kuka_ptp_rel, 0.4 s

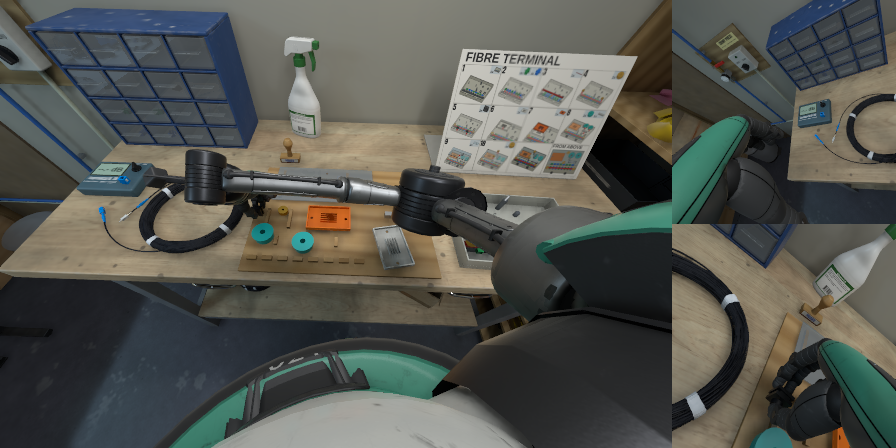R joints 61 9 -74 96 21 -107 92, 466 49 949, 0 1 -100, 92 -39 -1, 15, tips 16 32 124, 23 62 125, 6 63 125, -10 40 61, -21 40 55. L joints 93 86 -41 117 89 -105 37, 361 378 1302, 0 -1 -100, -99 -16 0, 96, tips 15 12 123, 21 -106 124, 4 -106 125, -13 -107 122, -28 -104 102. Torso joints 319. Base. Head -18 52. Camera 95 -23 1364, 54 -19 -82, -30 -95 2

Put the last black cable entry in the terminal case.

R: PTP_REL {A1 0.04, A2 0.22, A3 0.17, A4 0.41, A5 0.09, A6 -0.24, A7 -0.08}
R: GRIP(0.5)
R: SET_thumb({thumb_x -0.3, thumb_y -5.2, thumb_z 1.4})
R: SET_index({index_x 0.7, index_y 2.1, index_z 0.6})
R: SET_middle({middle_x 0.2, middle_y 2.7, middle_z 1.0})
R: SET_ring({ring_x 0.1, ring_y 0.8, ring_z -2.3})
R: SET_little({little_x -0.7, little_y 1.3, little_z -2.6})
